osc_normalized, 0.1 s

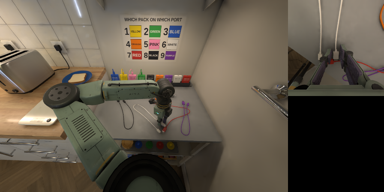R 538 -99 20, -6 -6 -100, 74 -67 0, 23. Base. Head 1 45. Camera 237 1 529, 71 1 -70, 1 -100 0

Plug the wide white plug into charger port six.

[0.000, 0.000, 0.000, 0.000, 0.000, 0.000, 1.00, 0.000, 0.000, 0.000, 0.000, 0.000]
